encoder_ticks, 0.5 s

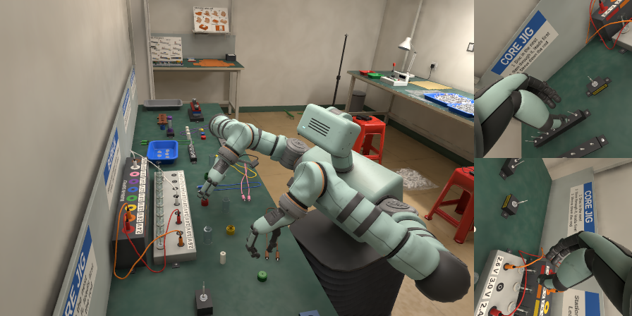R joints 121 64 -61 115 104 -105 62, 581 -101 223, 33 -35 -88, 76 65 3, 26, tips 13 19 105, 20 59 105, 6 58 105. L joints 117 78 -55 111 120 -108 88, 568 190 237, 0 0 -100, -99 14 0, 21, tips 13 -22 105, 20 -56 105, 5 -56 106. Torso joints 71. Base. Camera 910 638 747, -45 -77 -45, -88 48 5
3425,2776,1349,3354,3228,851,2753,26,13,19,105,20,59,105,6,58,105,3380,2936,1417,3312,3415,814,3053,21,13,-22,105,20,-56,105,5,-56,106,71,0,0,2048

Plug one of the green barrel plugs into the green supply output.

3425,2778,1351,3356,3228,851,2753,26,13,20,105,20,59,105,6,59,105,3382,2935,1416,3313,3417,812,3055,21,12,-22,104,20,-57,105,5,-56,106,71,8,-77,1989
